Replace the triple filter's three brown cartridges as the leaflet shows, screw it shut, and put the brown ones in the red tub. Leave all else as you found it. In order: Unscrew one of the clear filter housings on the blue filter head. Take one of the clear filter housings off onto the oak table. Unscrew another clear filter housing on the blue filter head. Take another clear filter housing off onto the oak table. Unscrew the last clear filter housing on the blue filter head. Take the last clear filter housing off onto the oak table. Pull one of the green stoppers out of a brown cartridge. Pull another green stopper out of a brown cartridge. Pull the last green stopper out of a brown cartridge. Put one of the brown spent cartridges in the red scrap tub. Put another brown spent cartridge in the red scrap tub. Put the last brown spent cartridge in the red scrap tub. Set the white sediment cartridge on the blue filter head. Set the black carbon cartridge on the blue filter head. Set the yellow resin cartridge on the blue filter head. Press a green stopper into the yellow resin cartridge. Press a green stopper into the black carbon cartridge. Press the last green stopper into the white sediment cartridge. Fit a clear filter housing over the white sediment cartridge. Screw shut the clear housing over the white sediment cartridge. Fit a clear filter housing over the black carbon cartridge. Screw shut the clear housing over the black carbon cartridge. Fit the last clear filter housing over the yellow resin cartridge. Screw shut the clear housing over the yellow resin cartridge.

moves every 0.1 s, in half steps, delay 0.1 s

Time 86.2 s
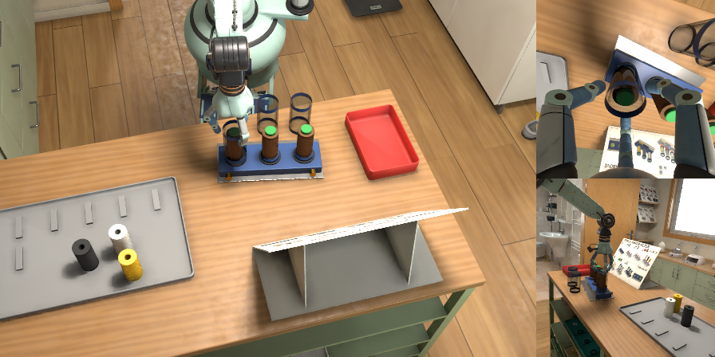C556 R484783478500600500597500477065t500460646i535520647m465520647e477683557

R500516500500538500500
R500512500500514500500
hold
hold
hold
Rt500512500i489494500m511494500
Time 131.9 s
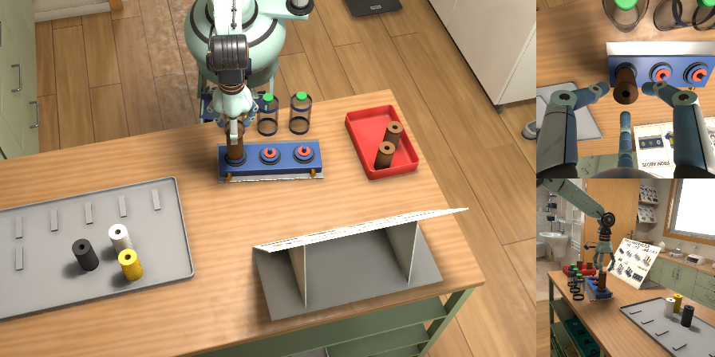C556 R484783479500600500590500456054t500465646i530517646m469517647e477683557

R500540500
R500528500
R500514500
hold
hold
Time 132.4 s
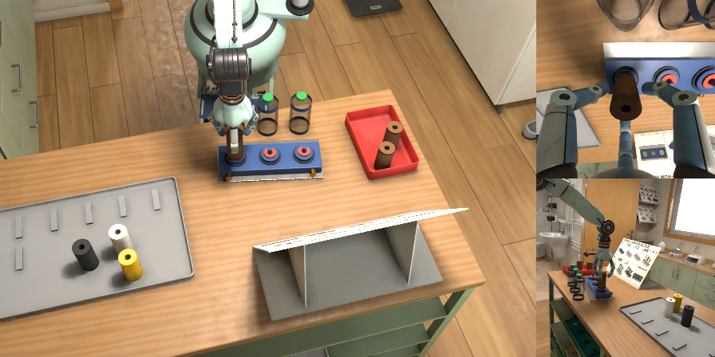C556 R484790479500600500590500456054t500465646i530517646m469517647e477685554

hold
Rt500511500i491494500m511494499
hold
Rt500512500i490494500m511494500
Rt500502499i496498499m504498499
Rt500510495i486492493m515491493
Rt500519490i475486485m526485484
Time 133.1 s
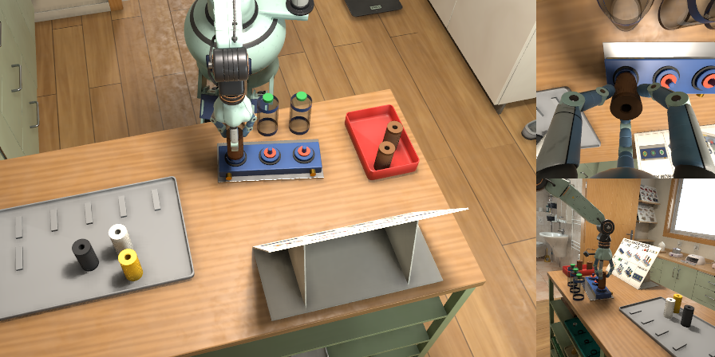C556 R484790479500600500590500456038t500474647i524513647m477513647e477685554

Rt500523489i472484483m529484482
Rt500520491i475487486m526486485
Rt500515493i480490490m520488489
R500498500t500515494
R500490500
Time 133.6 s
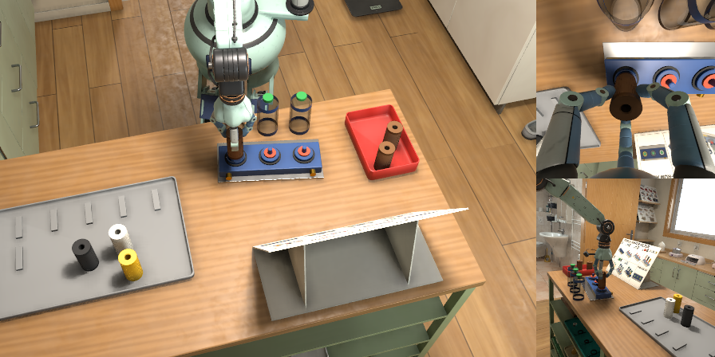C556 R484790479500600500590500456035t500475646i523512646m478513646e477685554

R500474500
R510454505500498500500
R531432511500492500500
R560428520500488500500
R591440530500484500500t500518492i477489488m523486487
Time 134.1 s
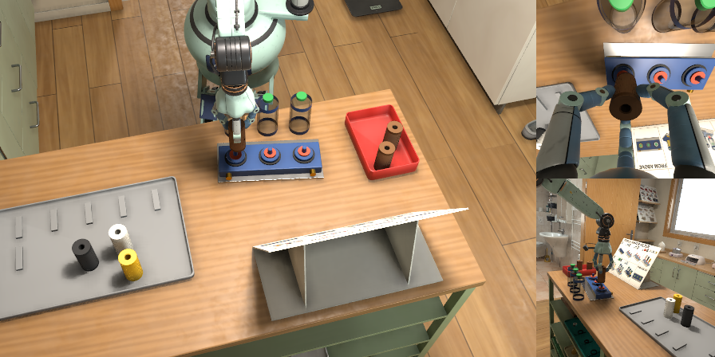C556 R488778480500600500591500459035t500475646i523512646m478512646e479681561

R613454535500482500500t500520491i474487486m525485485
R619470538500482500500t500522489i471486483m528483482
R621482539502482499500
R624492540502482499500
R623500538499482498500
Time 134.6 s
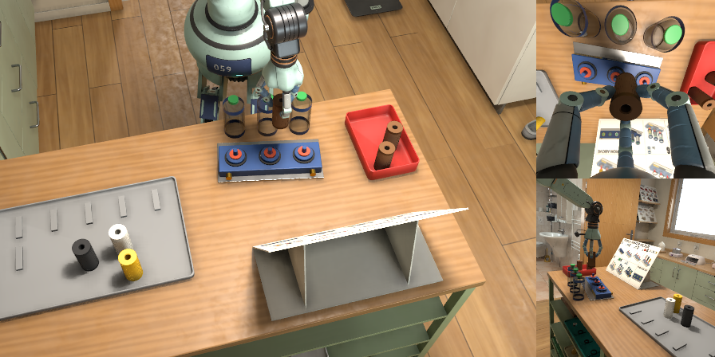C556 R519769490499600500597501475034t500475645i522512646m478512646e488679566

R623508538501482497500
R623518538502484499500
R620530537500484500500
R616542537499482498500
R610556537501482497500
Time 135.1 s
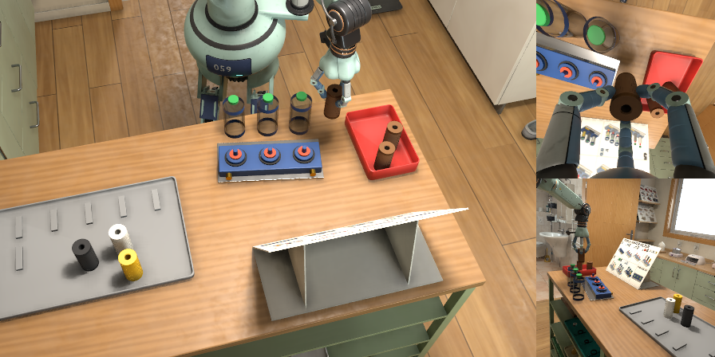C556 R552773500499600499600501491034t500476645i522512646m478512646e502684563

R595574531501482497500
R577594522501482497500
R554596515499484498500
R526584508499488498500
R507562502
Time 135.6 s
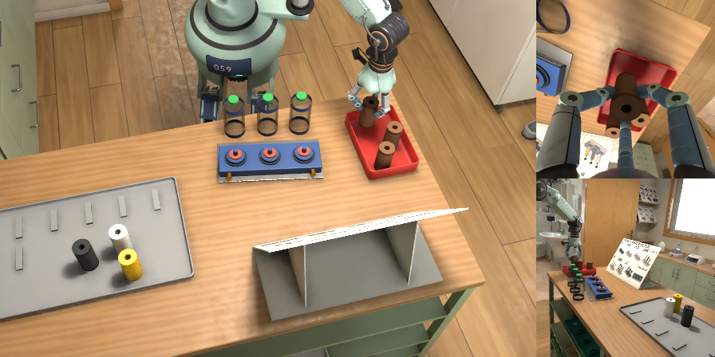C556 R574795507499600500600501507034t500476645i522513646m478512646e516694558

R500540500499498498500
R498520501
R499506498
hold
hold
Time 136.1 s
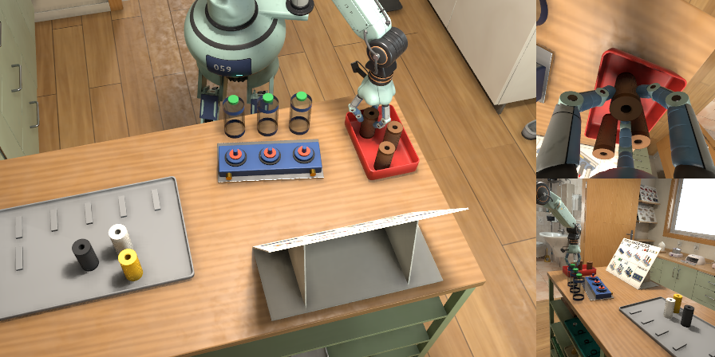C556 R574802507500600500600500508034t500476645i522512645m478512646e517696556

hold
R500500500
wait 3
Rt500513495i482491492m518489491
R500502500t500502499i497498499m503498499
Rt500498500i501501500m499501500
Rt500496500i503502500m497502500
R498504501t500492500i506504500m493504500
Rt500490501i508505501m492505500
R500500500t500493501i506504501
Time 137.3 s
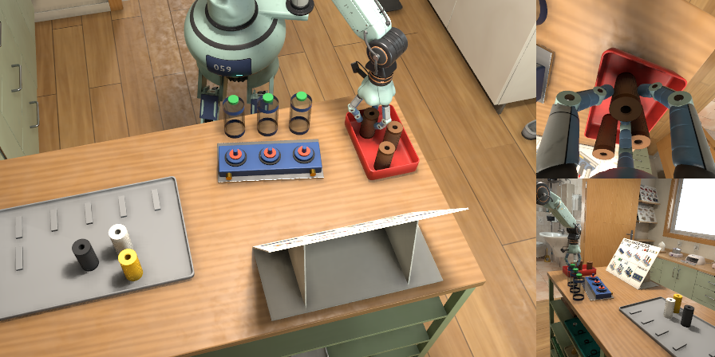C556 R574803507500600500600500508046t500469646i526515646m473515646e517696556

Rm497502500
hold
R500498500
R500486500
R500458500
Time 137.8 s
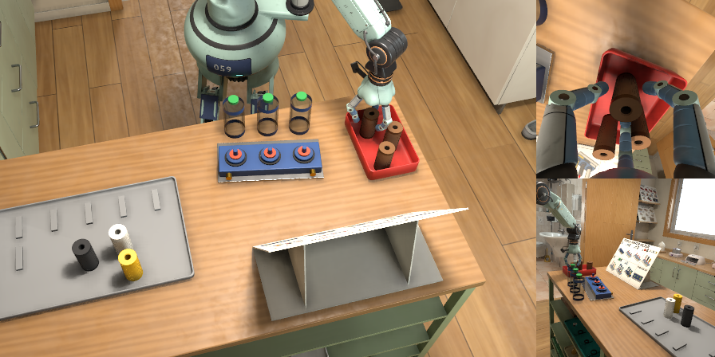C556 R574802507500600500600500508056t500464647i531518647m469518646e517695557

R492430496500504500500
R473416484498512501500
R449418469498518501500
R423434454498522501500
R405454444499524503500
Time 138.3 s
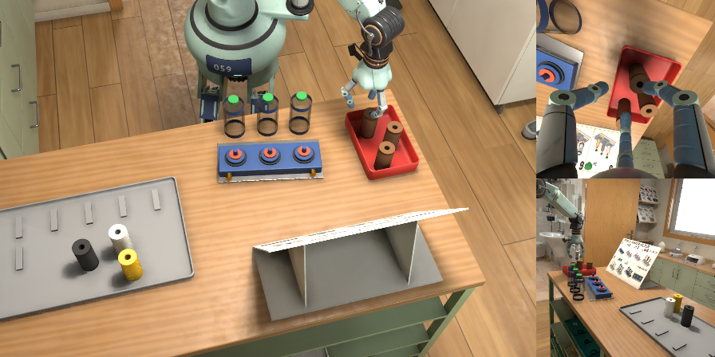C556 R563782501500600498600500496056t500464647i531518647m469518646e507688560

R397468440497524503500
R394478437496524501500
R394484437496524501500
R394488437496522501500
R396494436496522501500
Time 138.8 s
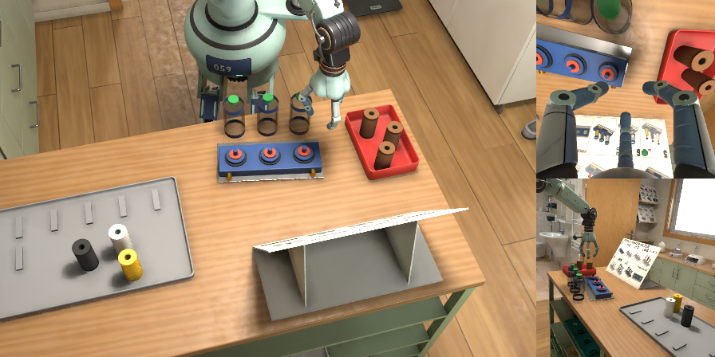C556 R535776484499600496597500474056t500464647i531518647m469518646e495685558

R394496437496524501500
R391500436496524501500
R394502437496524501500
R391504436494524502500
R393506435494524502500
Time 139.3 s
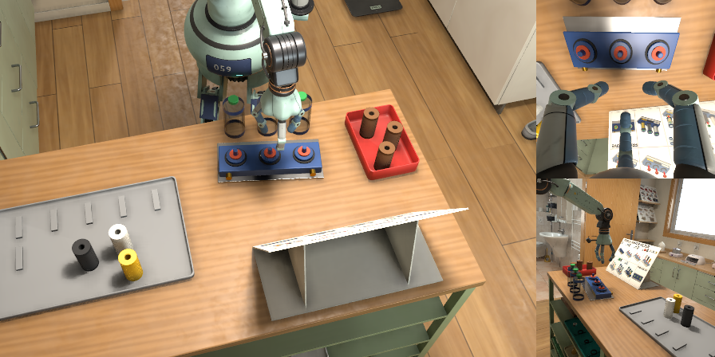C556 R505776467497600493588499453056t500464647i531518647m469518646e486688551

R393508435496524501500
R394512437496524499500
R394514437494522500500
R395516439494522500500
R394518437496524499500
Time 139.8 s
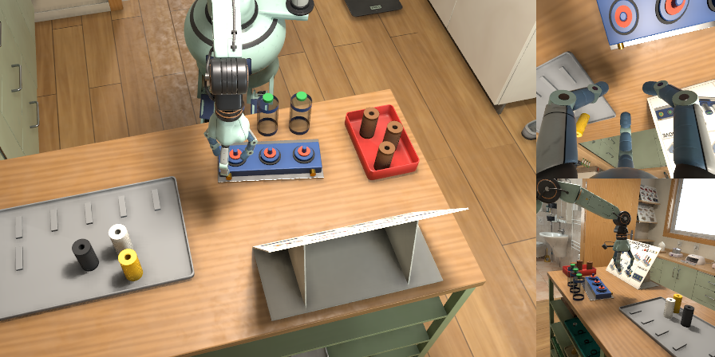C556 R476779450496599490576496435056t500464647i531518647m469518646e476697540

R394522437496524499500
R398528437494522500500
R410534446494520502500
R433538459496518501500
R459532474496512499500
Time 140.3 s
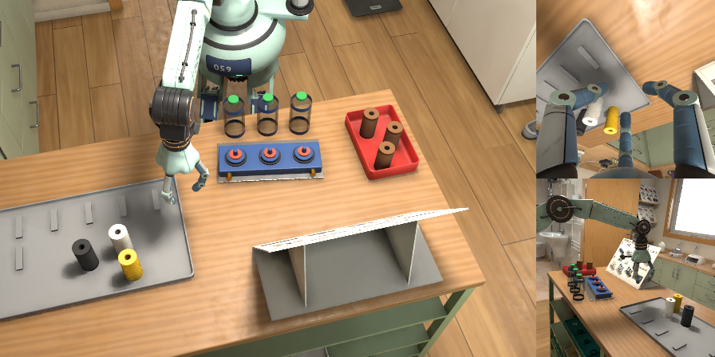C556 R451787435495599488561494421056t500464647i531518647m469518646e465715528

R481518487
R497504499498502501500
R503500501
hold
B501499500
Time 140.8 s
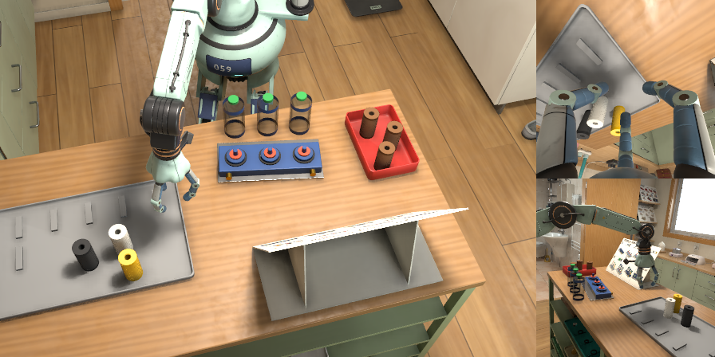C556 R448789433494599487559493420056t500464647i531518647m469518646e464717527

B504494500
B510487500
B515480500
B520474500
B523470500
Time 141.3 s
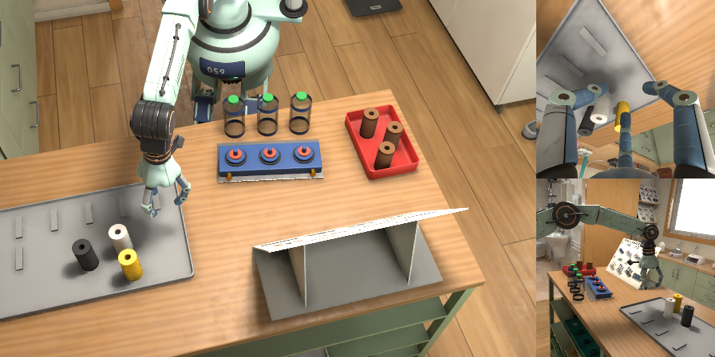C556 R440789428494599487559493420056t500464647i531518647m469518646e455717522

B525467500
B524468500
B522470500
B519475500
B515480500
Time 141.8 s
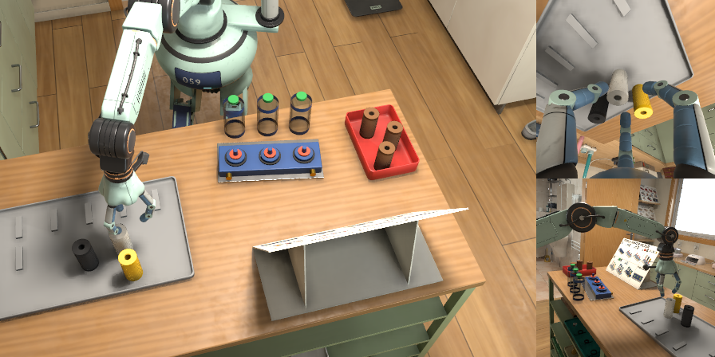C556 R422789417495599487559493420056t500464647i531518647m469518646e437717511

B510487500
B504494500
hold
hold
hold
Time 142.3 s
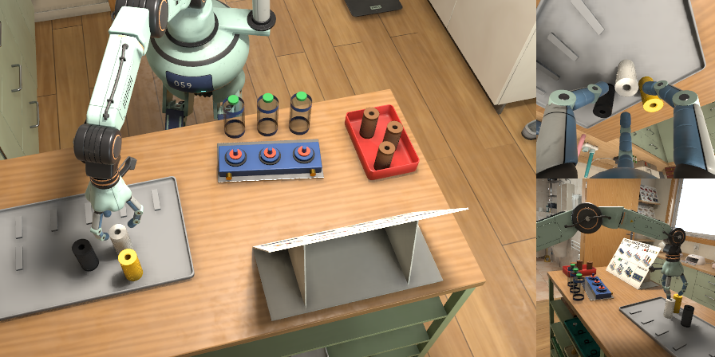C556 R419789415494599487559493420056t500464647i531518647m469518646e434717509

hold
hold
hold
hold
R499514498
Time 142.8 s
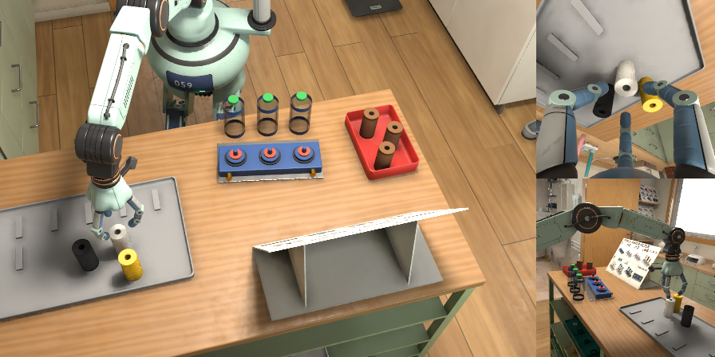C556 R419789415494599487559493420056t500464647i531518647m469518646e434717509

R499530498
R499546498
R500550500
R500542500
R500528500
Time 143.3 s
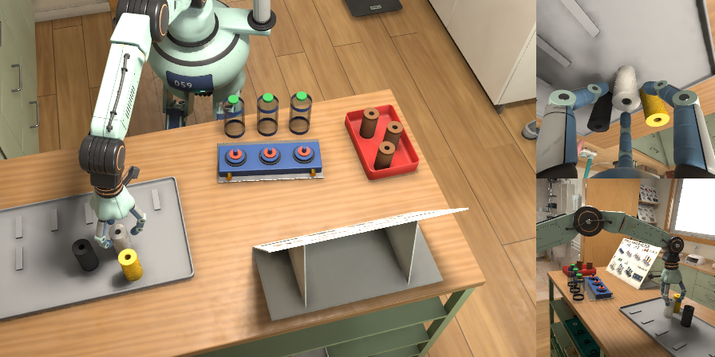C556 R418800415494599487559493420056t500464647i531518647m469518646e433720507

R500514500
hold
hold
R500500500t500506500i495497500m505497500
Rt500512500i490494500m510494500
Rt500512500i489494500m510494500
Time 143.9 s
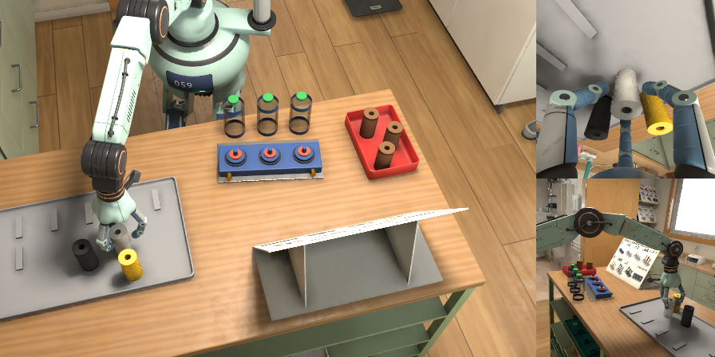C556 R418802415494599487559493420047t500469647i528516647m472516646e433721507

Rt500510500i491494500m510495500
Rt500504498i493496497m506497497
Rt500512494i482490490m517490491
Rt500520489i473484482m527485483
Rt500521489i473485483
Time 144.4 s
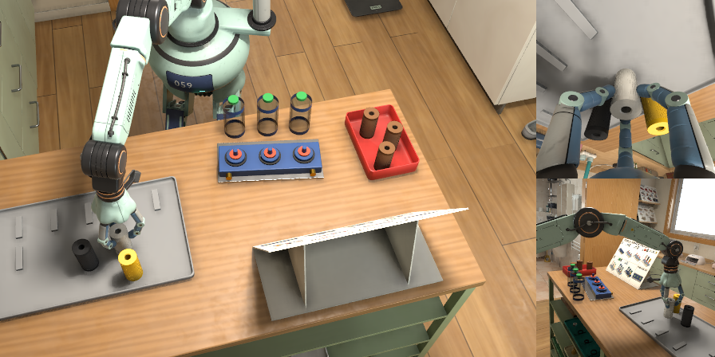C556 R418802415494599487559493420035t500475646i522512646m477512646e433721507

Rt500521489i472485483m527486484
Rm527485484
R500496500i472486483
R502484499500498500500t500520490
R505468502500496500500
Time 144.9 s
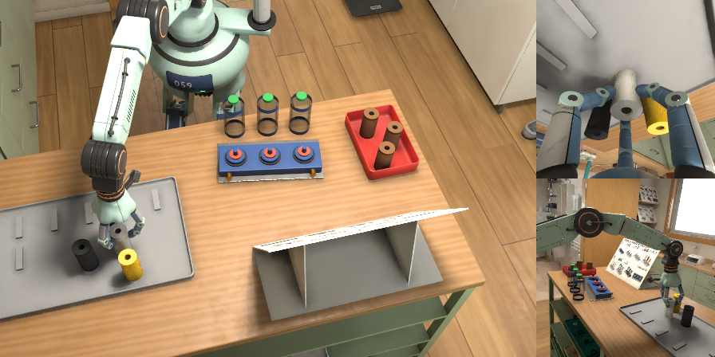C556 R419801415494599487560493420034t500476645i522512646m477513645e433720507

R525452517500490500500
R551440533502482499500
R576440548502476499500
R589448556502474499500
R597458560502472499500i471487483
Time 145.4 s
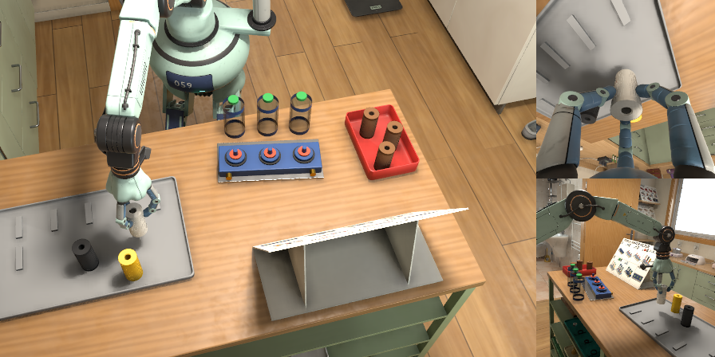C556 R434787424497599486572493431034t500476645i522512646m477513645e440704517

R602464563502472499500
R600470563502472499500
R602472564502472499500
R602476564503472501500
R602480563503472501500
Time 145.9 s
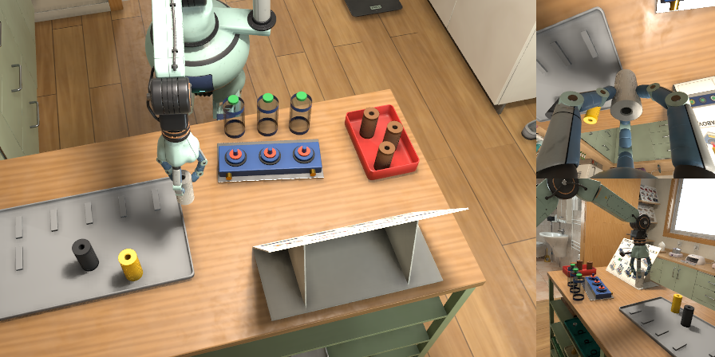C556 R461778441500599486588494452034t500476645i522512646m477512645e450689532

R604482564502472499500
R602486564504474499500
R602488564504474499500
R604490564502472499500
R604494564502472499500
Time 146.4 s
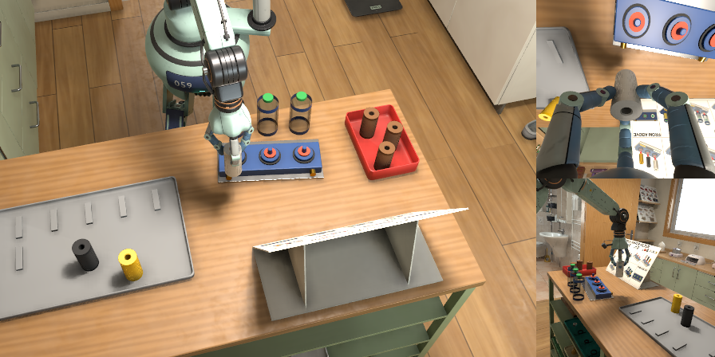C556 R490775459503599488597495477034t500476645i522512646m477512645e458682542

R604496564502474499500
R604502564502472499500m528486483
R604508564502472499500
R602518564502472499500
R596528558502474499500
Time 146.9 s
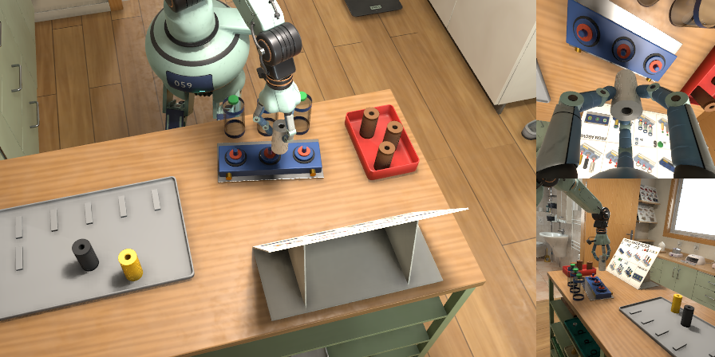C556 R518776476505599490600495502034t500476645i522512646m477513645e466681547

R567538541501480497500
R537542523501486497500
R516528509502492499500
hold
R500500500
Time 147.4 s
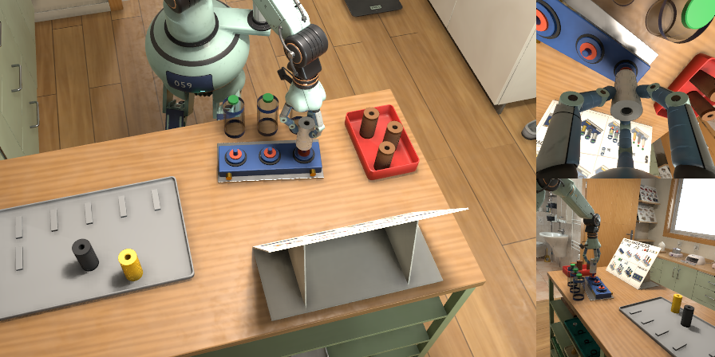C556 R528784483506599491599495514034t500476645i522512646m477513645e472683546

hold
R498500501499500498500
R499502496501500496500
R498504494500500494500
R499508496t500519491i471488483
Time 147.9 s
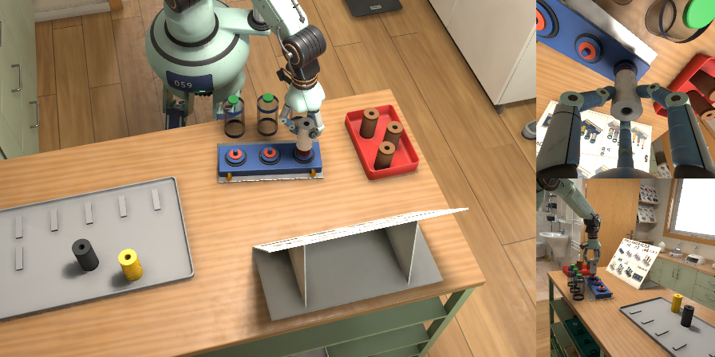C556 R528784482509599491599492514034t500476645i522512646m477513645e471683546

R500510500
R500510500
R500510500
R500510500
R500510500
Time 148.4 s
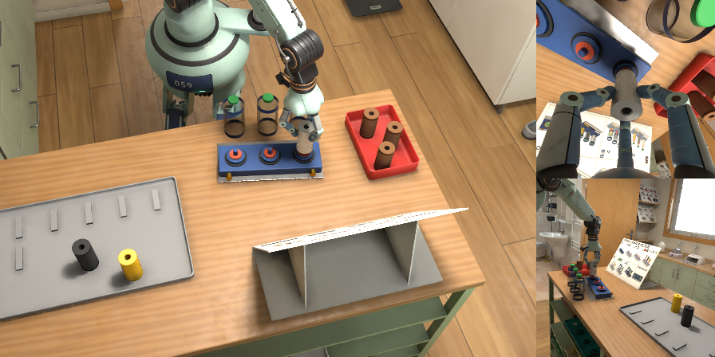C556 R528787482509599491599492514034t500476645i522513646m477513645e471684545

R500510500
R500510500
R500510500
R500510500i471487483m529486483
R500510500
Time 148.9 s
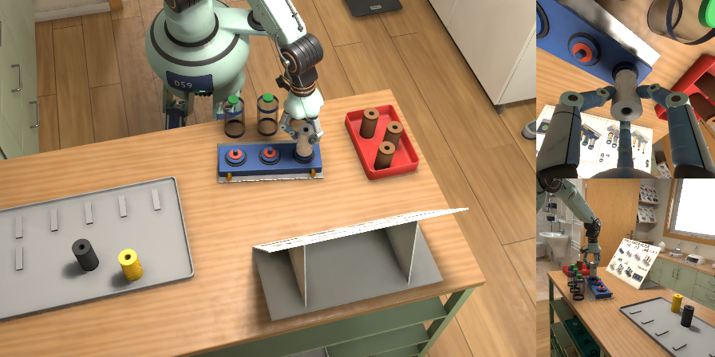C556 R528790482509599491599492514034t500476645i522513646m477513645e472685544

R500508500
R500500500
hold
hold
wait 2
Ri472486483m530487483
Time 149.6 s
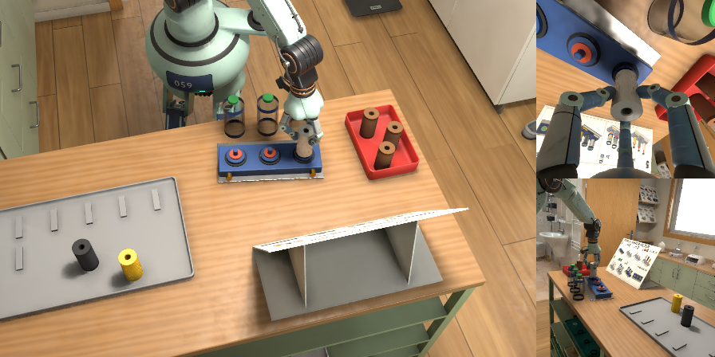C556 R528790482509599491599492514034t500477645i521513646m476513645e472685544

Rt500518492i473487484m529487484
Rt500509497i486493494m515493494
Rt500499500i499500500m500499500
Rt500498500i501501500m498501500
Rt500496500i503502500m496502500
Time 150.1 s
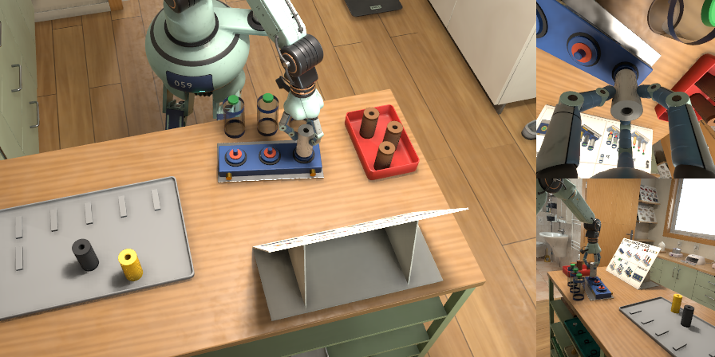C556 R528790482509599491599492514038t500475645i523514646m475514646e472685544

Rt500490500i508505500m493504500
Rt500489501i510505500m492505500
Rt500492501i507504500m495503501
Ri503501500
R500498500
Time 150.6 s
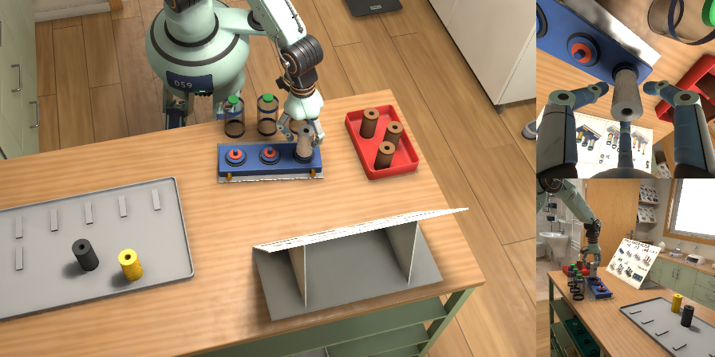C556 R528790482509599491599492514058t500464646i532519646m467518646e472685544

Rm501500500
R500478500
R500446500
R486424496498506501500
R463418490498512501500
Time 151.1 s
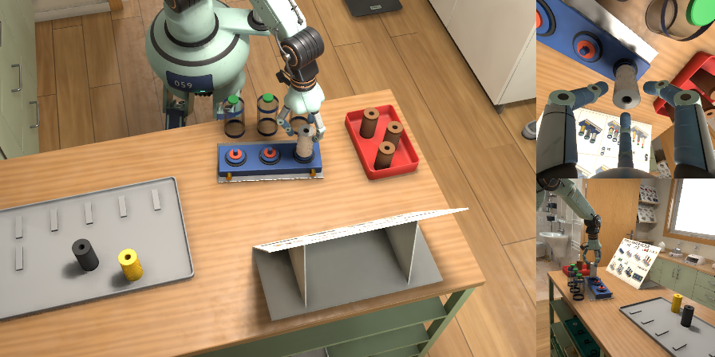C556 R527780482509599490599492512058t500464646i532519646m468518647e469682547

R431432477498518501500
R403454463499520503500
R387474454497520503500
R383486449497520503500
R383496447496522501500
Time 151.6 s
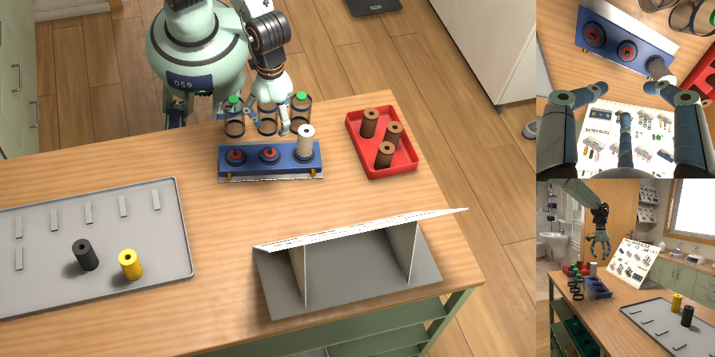C556 R501769472506599487600493495058t500464646i532519646m468518647e458677552

R385504446496522501500
R386508444494522502500
R386510439494522502500
R388512437494520502500
R390516436494520502500
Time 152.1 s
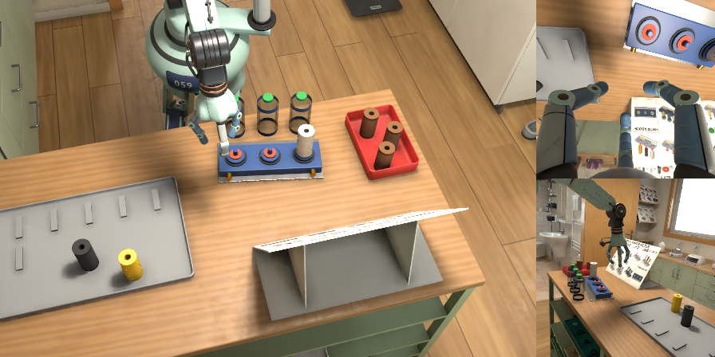C556 R471770456503598482597492475058t500464646i532519646m468518647e451679547

R389518434494522502500
R393520433494522502500
R395522432494520502500
R396522430494520500500
R395524428494522500500
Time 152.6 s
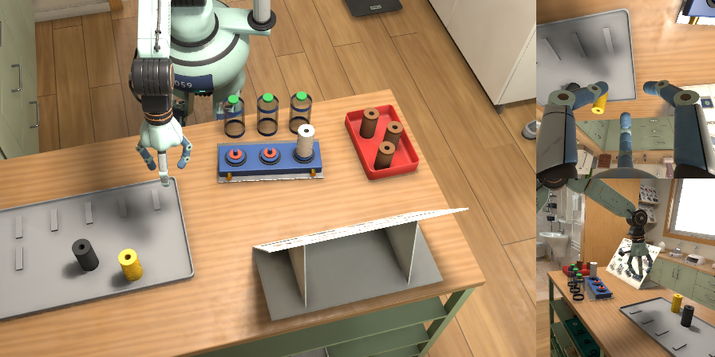C556 R441776438499597478590491457058t500464646i532519646m468518647e443687534

R399526427492522501500
R403528425492520501500
R402530423494520500500
R403532419493522498500
R407534420491520499500
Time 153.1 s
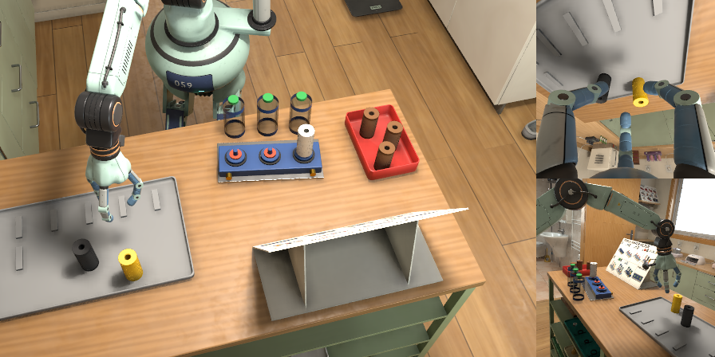C556 R414783418496596474580487441058t500464646i532519646m468518647e432704518

R421532430492518501500
R441530444494514500500
R467520465496508499500
R486510484
hold
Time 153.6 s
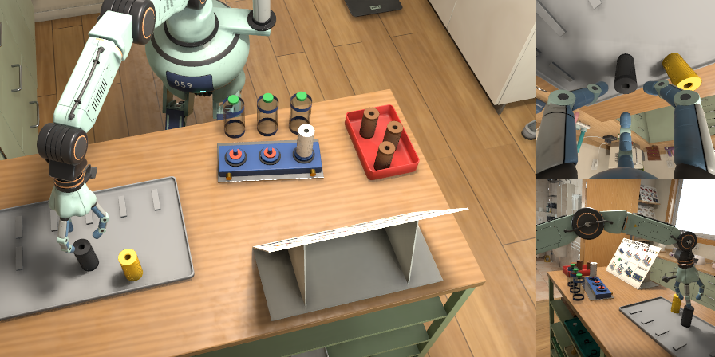C556 R399789406493595471573485433058t500464646i532519646m468518647e425722508

R502502499498500501500
hold
hold
R502510499
R501524497
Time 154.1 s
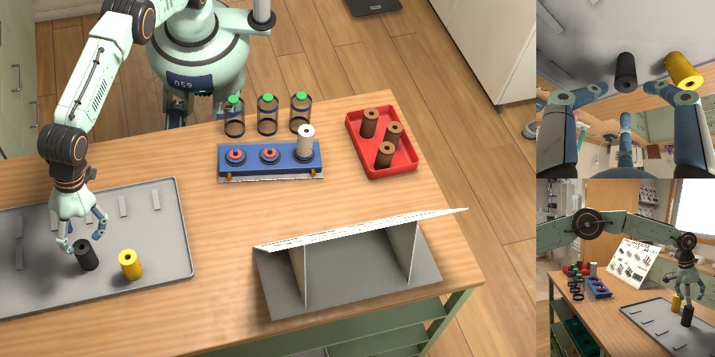C556 R400790406493595470573484434058t500464646i532519646m468518647e425722508

R501540496
R501554496
R499550498
R500538500
R500522500
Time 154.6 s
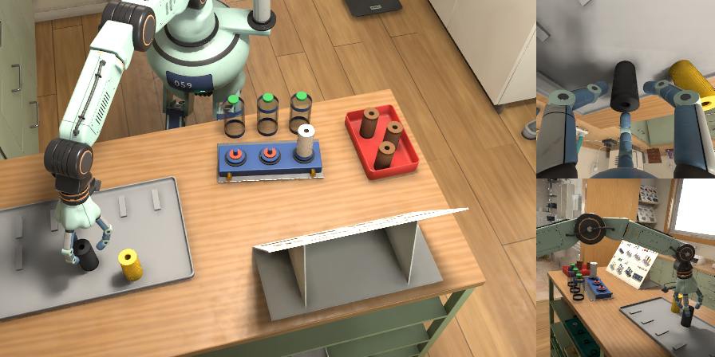C556 R400801405493595470573484434058t500464646i532519646m468518647e424726507

hold
hold
Rt500501500m501500500
Rt500511500i490494500m510494500
hold
Rt500511500i490494500m510494500
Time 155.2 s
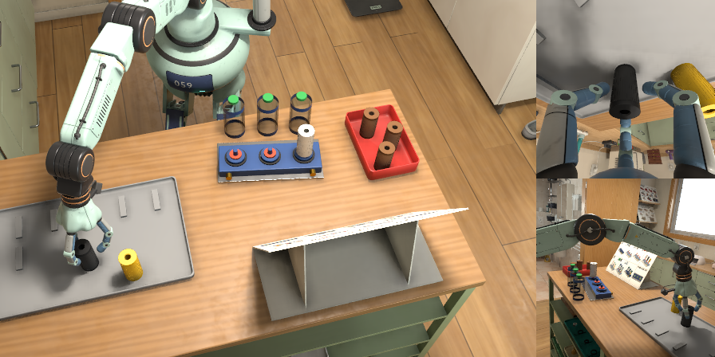C556 R400802405493595470573484434043t500471646i526515646m474515647e425726507

Rt500501500i499499500m502499500
Rt500508497i490494496m511494495
Rt500514494i483490491m519489490
Rt500516493i480489490m521488489
Rm519489490
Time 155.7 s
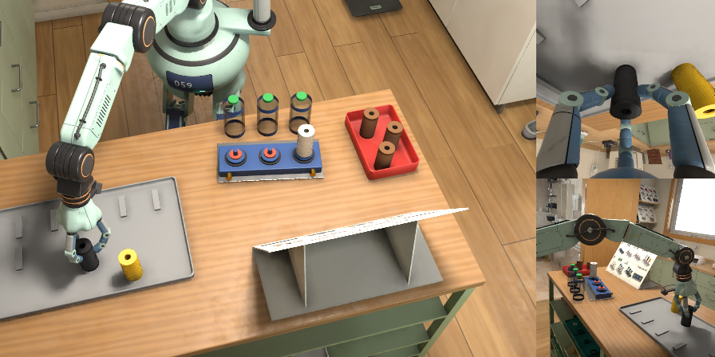C556 R400802405493595470573484434035t500475646i522512646m478513645e425726507

Ri482491491m517489491
Rt500514494
R500490500m517489492
R501476502
R517458513500496500500
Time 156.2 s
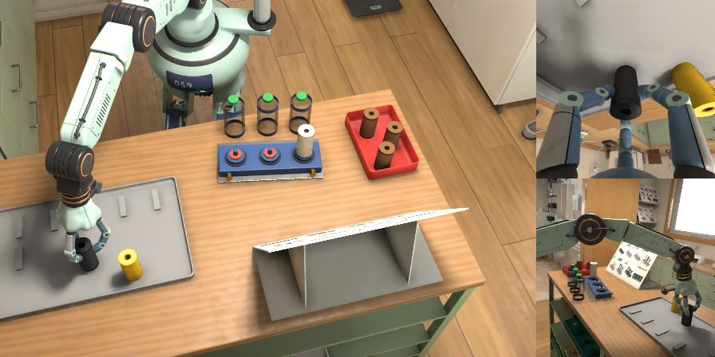C556 R400800405493595470573484434035t500475646i522513645m478513645e425725507

R539442529500488500500
R564436546502484499500t500517493i480488490m520488490
R581446559503482501500t500519491i477487487m523487487
R590456566503482501500t500521490i475485485m525485485
R595460569504480499500
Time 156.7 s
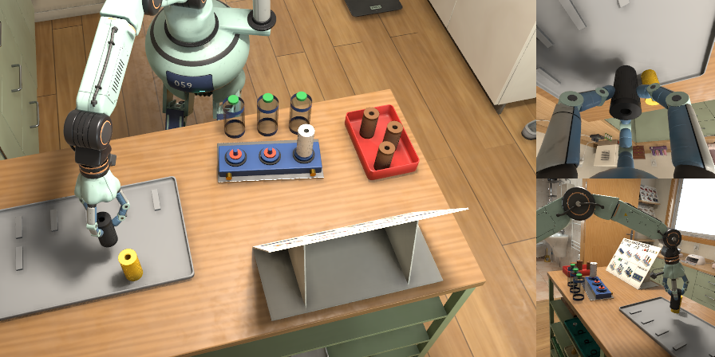C556 R418786418497595469582485444034t500475646i522512645m478513645e433702519

R598466570504480499500m524485486
R599472572504482499500
R599476572504482499500
R598478570504480499500
R598482570504480501500
